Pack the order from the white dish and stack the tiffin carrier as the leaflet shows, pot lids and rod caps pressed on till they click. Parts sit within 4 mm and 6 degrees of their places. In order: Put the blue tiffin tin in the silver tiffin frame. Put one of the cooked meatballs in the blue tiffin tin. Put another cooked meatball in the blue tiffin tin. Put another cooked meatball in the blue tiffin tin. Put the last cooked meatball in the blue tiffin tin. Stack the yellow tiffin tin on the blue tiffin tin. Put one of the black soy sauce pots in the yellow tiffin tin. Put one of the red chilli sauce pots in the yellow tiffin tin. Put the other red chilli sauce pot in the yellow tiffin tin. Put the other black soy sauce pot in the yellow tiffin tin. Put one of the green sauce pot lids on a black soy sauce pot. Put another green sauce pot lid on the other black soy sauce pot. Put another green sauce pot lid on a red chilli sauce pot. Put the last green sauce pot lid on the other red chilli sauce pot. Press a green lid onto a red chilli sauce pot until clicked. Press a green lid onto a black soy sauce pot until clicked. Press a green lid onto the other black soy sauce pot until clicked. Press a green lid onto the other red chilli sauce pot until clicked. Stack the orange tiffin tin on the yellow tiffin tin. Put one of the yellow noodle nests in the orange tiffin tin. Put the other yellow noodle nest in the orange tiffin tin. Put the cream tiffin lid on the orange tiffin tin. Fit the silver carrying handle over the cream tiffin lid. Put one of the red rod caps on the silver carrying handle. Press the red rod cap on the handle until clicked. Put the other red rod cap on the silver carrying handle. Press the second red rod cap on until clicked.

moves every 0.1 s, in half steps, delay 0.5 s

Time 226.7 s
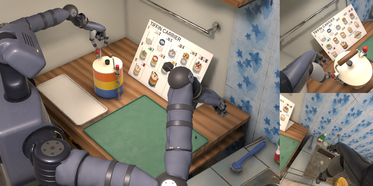C538 R546734514500600500588500547096t515488623i521606624m504606625r487607622l472604602e515728433 L448779688513598487412506452014t515474624i515433626m506457574r490460566l479461559e359730634

L498490498t501500501
hold
L500494500
Lt500499500
hold
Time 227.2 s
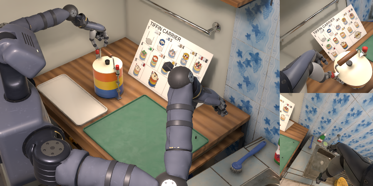C538 R546734513500600500588500547096t515488623i521606624m504606625r487607622l472604602e515728433 L448779688513598488412506452013t514474624i515433626m506457574r490460566l479461559e359730634

L500498500t500501500i500499500
L498472494t500507500i500493500
L495442484
L488432461t500505499
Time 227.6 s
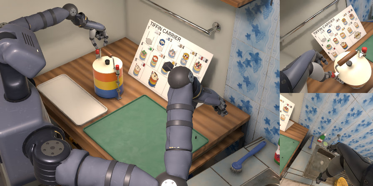C538 R546734513500600500588500547096t515488623i521606624m504606625r487607622l472604602e515728433 L448777688513598488412506452013t515474625i515433626m506457574r490460566l479461559e358730634

L481438433498502500500
L476452415
L474466407
L474478407
L474482411
